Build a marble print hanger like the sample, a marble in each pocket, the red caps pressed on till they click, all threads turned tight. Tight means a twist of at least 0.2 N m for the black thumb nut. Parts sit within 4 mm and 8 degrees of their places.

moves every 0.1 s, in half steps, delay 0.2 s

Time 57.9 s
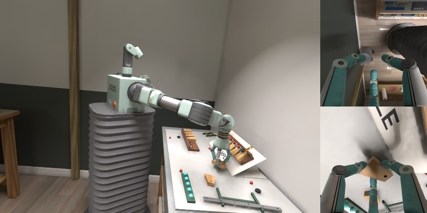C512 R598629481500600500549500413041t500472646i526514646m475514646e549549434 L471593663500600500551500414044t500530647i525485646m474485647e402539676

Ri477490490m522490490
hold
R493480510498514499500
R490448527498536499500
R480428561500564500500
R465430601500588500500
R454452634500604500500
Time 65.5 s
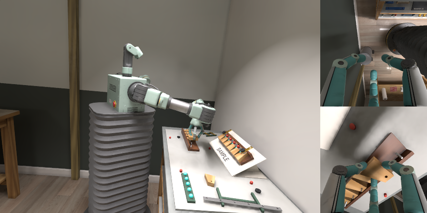C512 R577623553501600499402501480041t500474646i526516646m475516646e570561483 L471594664500600500551500414044t500530647i525485646m474485647e402538676

R499512497
R499512497
R499512497
R499514497
R499514497
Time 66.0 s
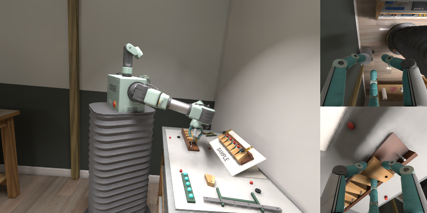C512 R578626553501600499402501480041t500474645i525516646m475516646e569563483 L471594664500600500551500414044t500530647i525485646m474485647e402538676

R498512499t500510496m525492489
R498512499
R498512499
R498512496
R498512496t500506498i484494494m516494494
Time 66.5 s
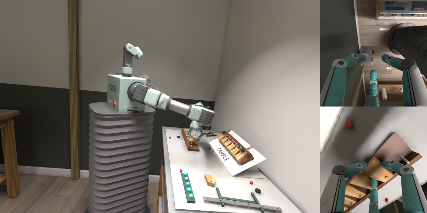C512 R578629553501600499402501480041t500474645i526516646m475516646e569565484 L471594664500600500551500414044t500530647i525485646m474485647e402538676

Rt500501500i496499499m504499499
R499502497t500499500i501500500m499501500
Rt500498500i502501500m498501500
Rt500497500i502502500m497502500
hold
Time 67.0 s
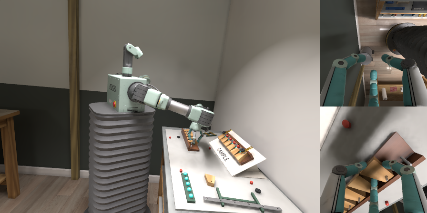C512 R577631553501600499402501480044t500472646i527517647m474516647e569566483 L471594664500600500551500414044t500530647i525485646m474485647e402538676

hold
Rm497502500
hold
Rm496502501
Rm496501501
Rm495501501
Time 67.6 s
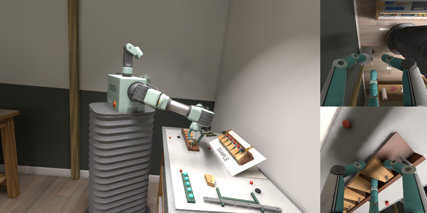C512 R578631553501600499402501480048t500470646i529518647m474518646e569566483 L471594664500600500551500414044t500530647i525485646m474485647e402538676

hold
Ri499499500
Rm495501501
R498474499
R498440499m494501501
R499426464501488498500
R498438415500472500500t500498500i501500500m500500499
R498464367500458500500t500494500i504502500m499501499
R498482344500450500500t500494501
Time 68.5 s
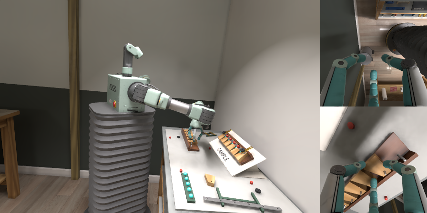C512 R578624553502600500402502479051t500470646i528517647m468519647e570562482 L471594664500600500551500414044t500530647i525485646m474485647e402538676

R498492337499448502500t500495500i503501500m499500500
R499496340499446502500
R498498341499446502500
R498498341499446502500t500499500
R498498341499446502500
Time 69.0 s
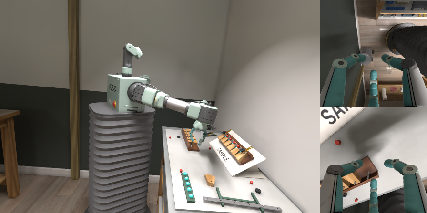C512 R578619519501600500417501444058t500463646i532519647m467519646e559553448 L471593663500600500551500414044t500530647i525485646m474485647e402538676

R498498341500446500500
R496498340500446500500
R496498340500446500500
R498498341499446502500
R498500344499446502500
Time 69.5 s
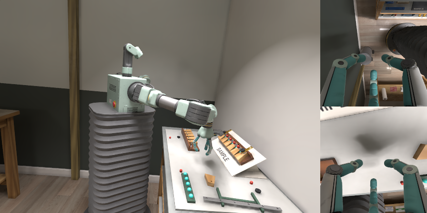C512 R578619486501600501445501416058t500462646i532519647m468519646e539547424 L471593663500600500551500414044t500530647i525485646m474485647e402538676

R498502356498450499500
R497506372498454499500
R497512401498464499500
R498520430500476500500
R499520461500486500500
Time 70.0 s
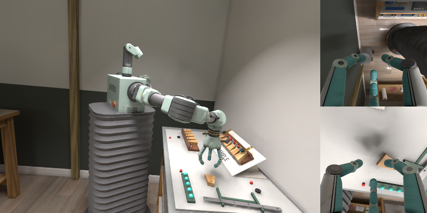C512 R578620458500600501475501403058t500462646i532519647m468519646e525542414 L471593663500600500551500414044t500530647i525485646m474485647e402538676

R499514483
R499506494
hold
hold
hold
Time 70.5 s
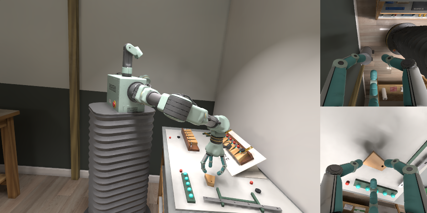C512 R578624449500600501487501401058t500462646i532519647m468519646e522541413 L471593663500600500551500414044t500530647i525485646m474485647e402538676

R497498501
hold
R496498502
R495498504
hold
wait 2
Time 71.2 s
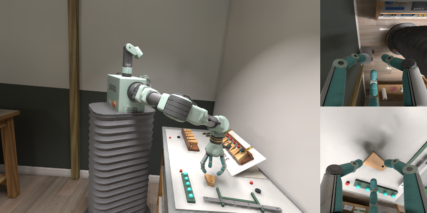C512 R578624449500600500486500401058t500462646i532519647m468519646e522541413 L471593663500600500551500414044t500530647i525485646m474485647e402538676

R501526498
R503550499
R503562499
R501552498498500499500t500503500i496498500m503498500
R498532499t500504500i496497500m504498500
Ri496497500m504498500
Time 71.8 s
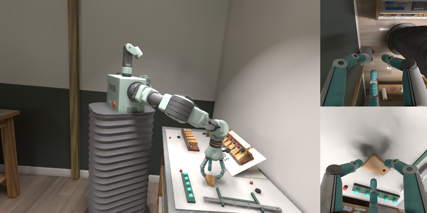C512 R578632449500600500486500401058t500462646i532519647m468519646e525543414 L471593663500600500551500414044t500530647i525485646m474485647e402538676

Rt500504500i496497500m504498500
Rt500504500i495497500m504498500
Rt500504500m504498500
Rt500504500i499500499m501499500
Rt500499500i498499499
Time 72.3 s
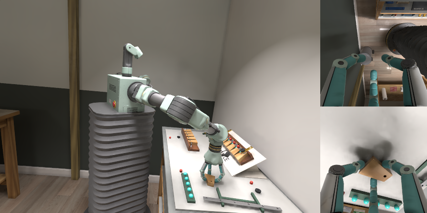C512 R578635449500600500487500401046t500469646i526515647m473516647e526543415 L471593663500600500551500414044t500530647i525485646m474485647e402538676

R498498499t500505498i490495496m509495497
Rt500511496i482490493m517491493
R498496499t500516494i478488490m522488490
R497488501
R497476501
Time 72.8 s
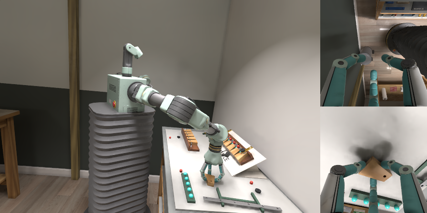C512 R578635449500600500487500401041t500471646i525513646m474514646e526543415 L471593663500600500551500414044t500530647i525485646m474485647e402538676

R497466501
R498460499
R498468499
hold
hold
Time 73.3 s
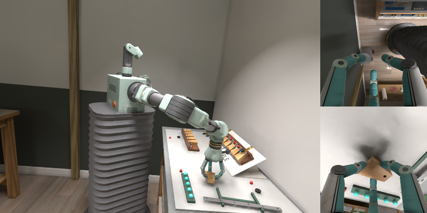C512 R578630449501600500487500401041t500471645i525513646m474514646e524542414 L471593663500600500551500414044t500530647i525485646m474485647e402538676

hold
hold
R498484532500514500500
R497472567500528500500
R497466612500544500500
R495470637499556502500
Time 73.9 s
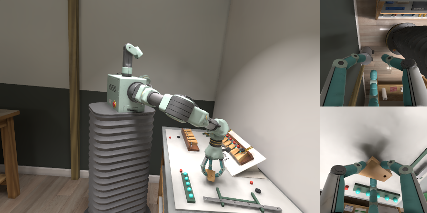C512 R578627453500600500480500402041t500471645i525513646m474514646e525542414 L471593663500600500551500414044t500530647i525485646m474485647e402538676

R494476653502562501500i478490490
R495478659502566501500e592528567
R495480659500566500500
R495480659500566500500
R493482658500566500500
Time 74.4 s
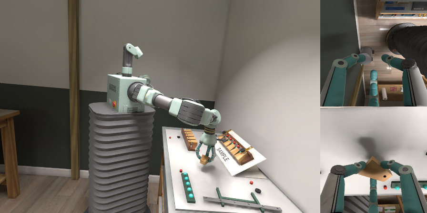C512 R577622484499600500441500419041t500471645i524513646m474514646e541547426 L471593663500600500551500414044t500530647i525485646m474485647e402538676

R493482658502566501500
R493482658502566501500
R496482654502564501500
R494484642500560500500
R495488623500552500500
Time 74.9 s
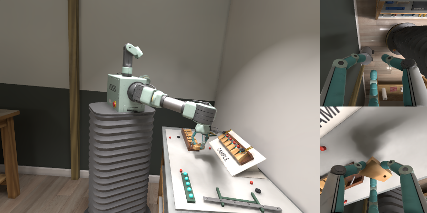C512 R577619514499600500413499451041t500471645i524513646m474514646e556552443 L471593664500600500551500414044t500530647i525485646m474485647e402538676

R495496592501538498500
R496504562501524498500
R497510531
hold
R500504500
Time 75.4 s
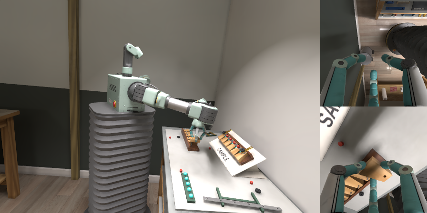C512 R576619536500600500402500479041t500471645i524513646m474514646e566557465 L471594664500600500551500414044t500530647i525485646m474485647e402538676

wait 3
Rt500514495i478491490m521490491
hold
hold
R499496494
hold
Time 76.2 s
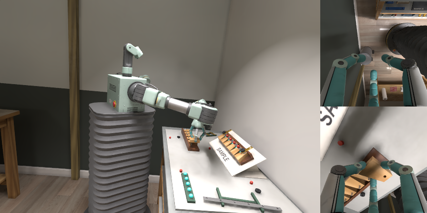C512 R576620537500600500402500480041t500472645i524514646m474514646e567558466 L471594664500600500551500414044t500530647i525485646m474485647e402538676

hold
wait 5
R500498500
R502498504
R503498509m522491491
R505498510499498502500
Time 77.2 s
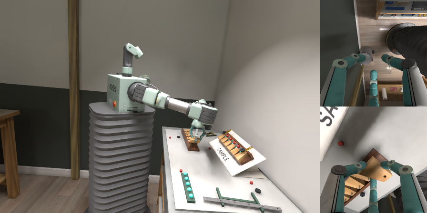C512 R576620536500600500402500480041t500472645i524514646m474514646e567558466 L471593664500600500551500414044t500530647i525485646m474485647e402538676

R503502509
R502506504
R500510500
R499512497
R497512498
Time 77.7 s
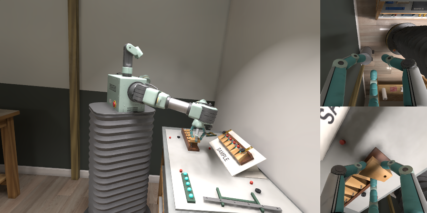C512 R577621538499600500402499479041t500472645i524514646m474515646e567558469 L471594664500600500551500414044t500530647i525485646m474485647e402538676

R498512499
R498512499
R499512497
R499512497
R499512497
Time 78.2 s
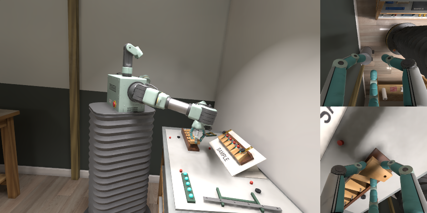C512 R577624538499600500402499479041t500472645i524514646m474515646e567560469 L471594664500600500551500414044t500530647i525485646m474485647e402538676

R498512499
R498512499
R498512499
R498514499
R497514498
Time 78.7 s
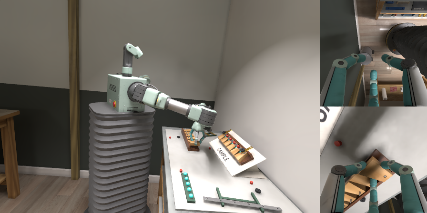C512 R577626538499600500402499479041t500472645i524514646m474515646e567561469 L471594664500600500551500414044t500530647i525485646m474485647e402538676

R498512496
R499512497
R499512497t500511496i481492492m519492492
Rt500505499i491497498m508496498
R498504499t500499500i501500500m499500500
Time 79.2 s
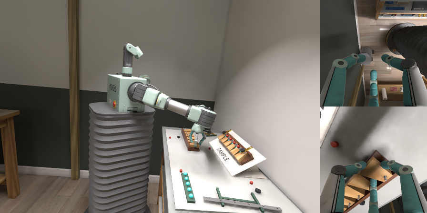C512 R577630538499600500402499479041t500472645i524514646m474515646e566563469 L471594664500600500551500414044t500530647i525485646m474485647e402538676

Rt500498500i501501500m499501500
Rt500497500i502501500m498501500
hold
Rm499501500
Rt500500499
Rt500501500
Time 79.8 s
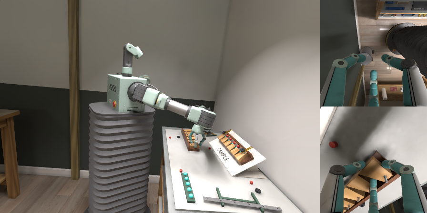C512 R577631538499600500402499479047t500468646i527515647m472516647e566564469 L471593664500600500551500414044t500530647i525485646m474485647e402538676

hold
hold
R498460496m499501500
R495426485
R485418443m499500500
R472442392t500502501i496498500m503498500
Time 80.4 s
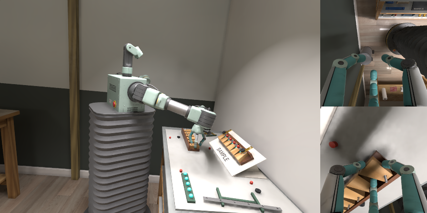C512 R577628538499600500402499479047t500469646i527515647m471517646e567561468 L471594664500600500551500414044t500530647i525485646m474485647e402538676

R462470352t500509501i495498500m510494500
R459486335
R457496331t500505500i495498500m504498500
R455498333500500500500t500503500i496497500m504498500
R456498336t500504498i495497498m505497498
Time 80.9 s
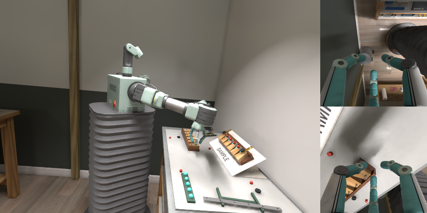C512 R571619514499600500402499479033t500477647i523513647m479512647e555554442 L471593663500600500551500414044t500530647i525485646m474485647e402538676

R456498336t500501500i498499500m502499500
R454498335
R455498333i500500501e363442407
R455496333e359444423
R457496334
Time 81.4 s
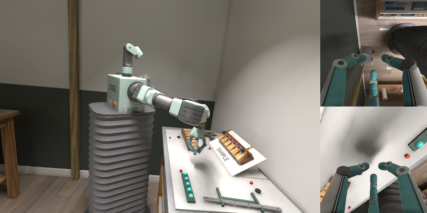C512 R564619483499600500402499479026t500479646i519511646m482511646e534545420 L471593663500600500551500414044t500530647i525485646m474485647e402538676

R456498336
R456498336498498499500
R456498336e380458475
R457498339e395466485
R459500350e411478490
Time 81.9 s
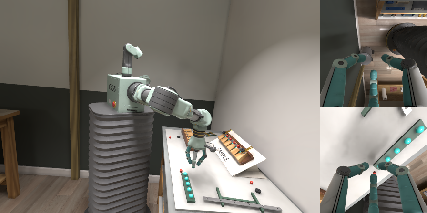C512 R554619444499600500402499479027t500478647i519511647m481511646e500531406 L471593663500600500551500414044t500530647i525485646m474485647e402538676

R464504367
R472512399
R481518430
R489518462
hold
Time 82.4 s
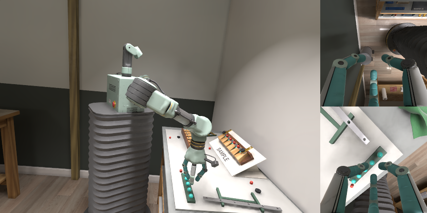C512 R547620416500600500402500479027t500478647i519511647m481511646e486528404 L471593663500600500551500414044t500530647i525485646m474485647e402538676

R498504496
hold
hold
hold
hold
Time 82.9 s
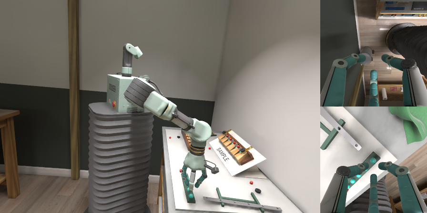C512 R546623413500600500402500478027t500478647i519511647m481511646e486529404 L471593663500600500551500414044t500530647i525485646m474485647e402538676

hold
R497498501
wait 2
R500526500
R503552499501500498500
R503564499
R503556499t500505500i496498500m503498500
R498534499i495497500m504498500
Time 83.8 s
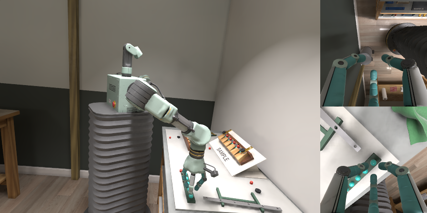C512 R547629413500600500402500478027t500478647i519511647m481511646e489532404 L471593663500600500551500414044t500530647i525485646m474485647e402538676

Rt500505500m504498500
Rt500505500i495497500m504497500
Rt500505500i499500500m504497500
Rt500501500m504497500
Rt500502499i497498499m501499499
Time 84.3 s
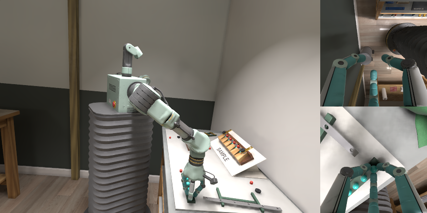C512 R547634413500600500402500478016t500485647i514508647m486508647e491533404 L471593663500600500551500414044t500530647i525485646m474485647e402538676

Rt500505497i492495496m505497497
Rt500508496i489493495m508496495
Ri490494495
R497496501
R497488501
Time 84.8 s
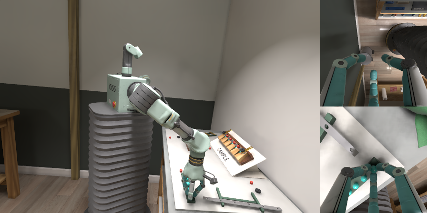C512 R547634413500600500402500478014t500485647i513508647m487507646e491533404 L471593663500600500551500414044t500530647i525485646m474485647e402538676

R498478499e493494500
R498466499e484494499
R498462499
R499468502
hold
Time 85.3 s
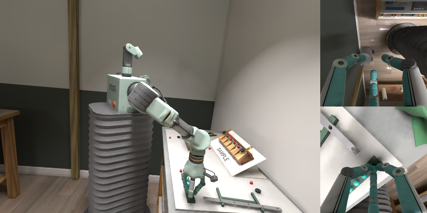C512 R547630413500600500402500479014t500486647i513508647m487507646e488532404 L471593663500600500551500414044t500530647i525485646m474485647e402538676

hold
hold
R498498499
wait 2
R502470523500498500500
R507446552500494500500
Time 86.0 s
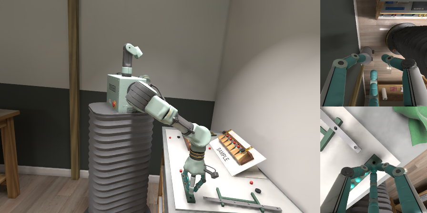C512 R547628413500600500402500478014t500486647i513508647m487507646e488531404 L471593663500600500551500414044t500530647i525485646m474485647e402538676

R515440598500490500500
R521456633500488500500
R527476658500488500500e574516507
R527490665500488500500e595532511
R528496666500488500500e615546522
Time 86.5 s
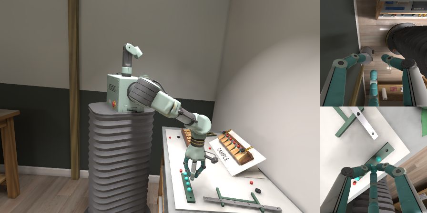C512 R551619433500600500404500472014t500486647i513508647m487507646e494529405 L471593663500600500551500414044t500530647i525485646m474485647e402538676

R528498666500488500500
R528498666500488500500
R527498668500488500500
R527496668502486501500
R527498668503486499500
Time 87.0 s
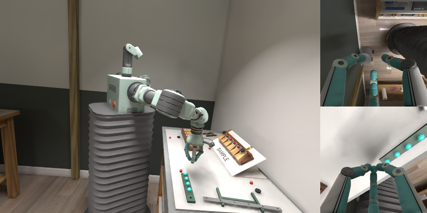C512 R556619464500600499406500465014t500486647i513508647m487507646e514537409 L471593663500600500551500414044t500530647i525485646m474485647e402538676

R527498668503488499500
R527498668501488498500i492493495e637556627
R527498668500488500500e629548643
R527496668500486500500e616536651
R527498665500486500500
